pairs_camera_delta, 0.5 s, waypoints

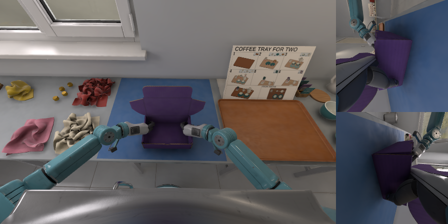R 108 71 698, 1 -20 98, -100 -2 0, 3, tips 14 38 124, 19 56 125, 3 56 125. L -118 65 696, 8 -18 98, -100 0 8, 11, tips 17 -43 125, 21 -70 124, 4 -69 124. Base. Head 0 56. Camera 1426, 0 -56 -83

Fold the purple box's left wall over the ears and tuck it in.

R: position x=+0 y=+3 z=+6 rotation rx=+0.5 ry=+0.1 rz=-0.3 grip=-3 thumb thumb_x=+5 thumb_y=+32 thumb_z=-16 index index_x=+1 index_y=-19 index_z=-9 middle middle_x=+1 middle_y=-12 middle_z=-6 | L: position x=+2 y=+6 z=+8 rotation rx=+1.6 ry=-0.1 rz=+0.8 grip=-11 thumb thumb_x=-1 thumb_y=-14 thumb_z=-5 index index_x=+0 index_y=-1 index_z=+0 middle middle_x=+0 middle_y=+1 middle_z=+0 | base forward=+0 left=+0 turn_left=+0.0
